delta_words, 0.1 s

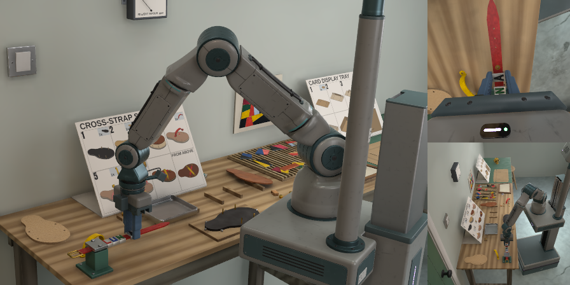R -187 766 1506, -1 100 0, 67 1 -74, 27. Base. Camera 837, 1 32 95, 100 -4 0

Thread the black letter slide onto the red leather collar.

R left 10 up 1 near 9 tipaway 0 close 27 B500500500
